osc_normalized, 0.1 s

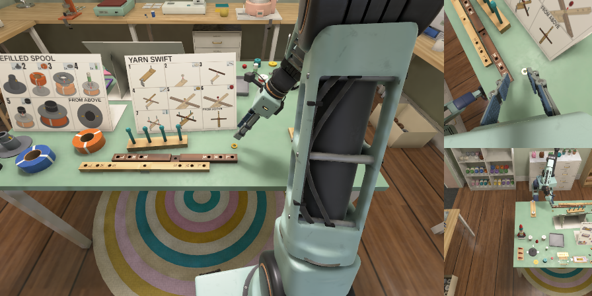R 511 -28 118, 19 41 -89, 90 -43 0, 47. Base. Camera -2 123 597, 67 -11 -74, -16 -99 0

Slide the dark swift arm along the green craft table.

[-0.061, 0.101, -0.067, -0.005, -0.004, 0.127, 0.32, 0.000, 0.000, 0.000]
